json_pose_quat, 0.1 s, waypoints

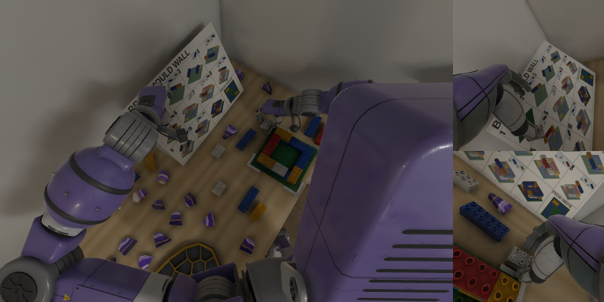R 544 -123 31, 0 0 -100, 75 66 0, 41, tips 15 18 125, 24 74 126, 7 75 125, -10 40 66. L 534 209 278, 25 -4 -97, -95 17 -26, 71, tips 15 -4 124, 24 -90 125, 6 -90 126, -10 -40 66. Base. Camera 197 125 769, 35 -7 -94, -27 -96 -2
{"right": {"position": [0.544, -0.123, 0.031], "rotation": [0.001, 0.415, 0.910, 0.000], "gripper": 0.041, "thumb": [0.015, 0.018, 0.125], "index": [0.024, 0.074, 0.126], "middle": [0.007, 0.075, 0.125], "ring": [-0.010, 0.040, 0.066]}, "left": {"position": [0.534, 0.209, 0.278], "rotation": [0.084, -0.636, 0.761, -0.100], "gripper": 0.071, "thumb": [0.015, -0.004, 0.124], "index": [0.024, -0.090, 0.125], "middle": [0.006, -0.090, 0.126], "ring": [-0.010, -0.040, 0.066]}, "base": [0.000, 0.000, 0.000]}

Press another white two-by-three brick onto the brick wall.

{"right": {"position": [0.544, -0.123, 0.021], "rotation": [0.002, 0.410, 0.912, 0.001], "gripper": 0.015, "thumb": [0.015, 0.026, 0.125], "index": [0.024, 0.065, 0.126], "middle": [0.007, 0.067, 0.125]}, "left": {"rotation": [0.083, -0.634, 0.763, -0.099], "gripper": 0.072, "middle": [0.006, -0.091, 0.126], "ring": [-0.010, -0.041, 0.065]}}
